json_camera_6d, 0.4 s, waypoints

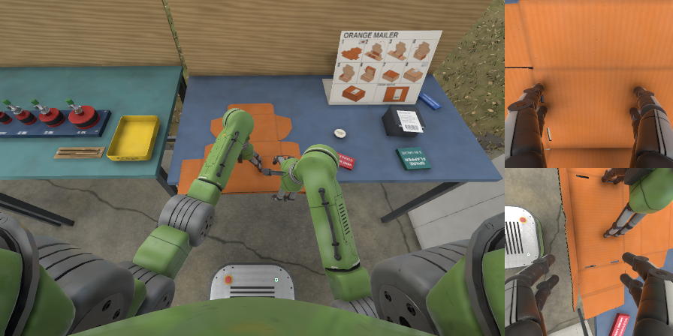R 92 39 701, -20 17 97, 3 -98 18, 100, tips 18 -58 147, 18 58 147, -18 58 147, -18 -57 147. L -41 -8 845, 0 49 87, 100 0 0, 126, tips 18 74 147, 18 -74 147, -18 -75 147, -18 75 147. Base. Head 0 60. Camera 1522, 0 -50 -87
{"right": {"position": [0.092, 0.039, 0.701], "rotation": [-0.980, -0.064, -0.189, 0.030, -0.983, 0.179], "gripper": 0.100, "thumb": [0.018, -0.058, 0.147], "index": [0.018, 0.058, 0.147], "middle": [-0.018, 0.058, 0.147], "ring": [-0.018, -0.057, 0.147]}, "left": {"position": [-0.041, -0.008, 0.845], "rotation": [-0.002, -0.871, 0.491, 1.000, -0.003, -0.001], "gripper": 0.126, "thumb": [0.018, 0.074, 0.147], "index": [0.018, -0.074, 0.147], "middle": [-0.018, -0.075, 0.147], "ring": [-0.018, 0.075, 0.147]}, "base": [0.000, 0.000, 0.000], "head": [0.000, 1.048]}

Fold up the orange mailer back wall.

{"right": {"position": [0.093, 0.026, 0.706], "rotation": [-0.980, -0.071, -0.187, 0.030, -0.977, 0.213], "gripper": 0.092, "thumb": [0.018, -0.053, 0.147], "index": [0.018, 0.053, 0.147], "middle": [-0.018, 0.053, 0.147], "ring": [-0.018, -0.053, 0.147]}, "left": {"position": [-0.042, 0.003, 0.844], "rotation": [-0.002, -0.867, 0.499, 1.000, -0.003, -0.001], "gripper": 0.123, "thumb": [0.018, 0.071, 0.147], "index": [0.018, -0.067, 0.149], "middle": [-0.018, -0.065, 0.150], "ring": [-0.018, 0.067, 0.149]}, "base": [0.000, 0.000, 0.000], "head": [0.002, 1.047]}
